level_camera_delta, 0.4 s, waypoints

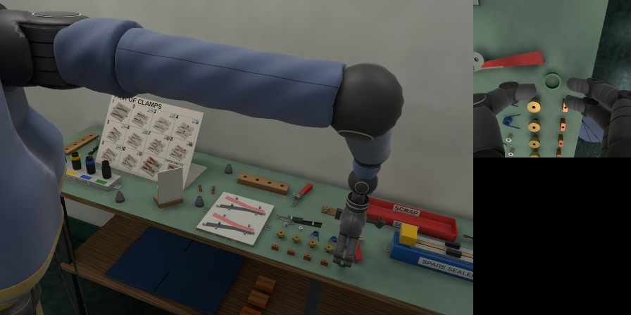R 371 825 895, 0 100 0, -38 0 -93, 41, tips 0 -34 159, 15 30 160, -15 30 160. Base. Camera 863, 3 49 87, 100 -6 0

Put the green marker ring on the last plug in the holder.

R501534499500500500499t500502500i500501500m500501500 B500500500
